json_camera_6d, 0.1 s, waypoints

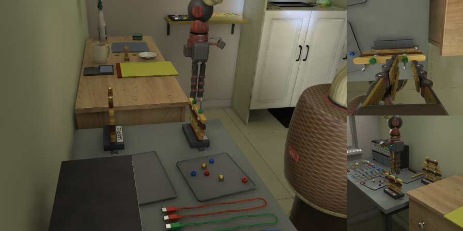R 78 -92 1102, -3 89 46, -20 -46 87, 26. Base. Camera 1384, 3 -89 -46
{"arm": {"position": [0.078, -0.092, 1.102], "rotation": [-0.980, 0.070, -0.187, -0.198, -0.458, 0.867], "gripper": 0.026}, "base": [0.000, 0.000, 0.000]}

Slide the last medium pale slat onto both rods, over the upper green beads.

{"arm": {"position": [0.060, -0.137, 1.056], "rotation": [-0.979, 0.074, -0.188, -0.201, -0.458, 0.866], "gripper": 0.026}, "base": [0.000, 0.000, 0.000]}
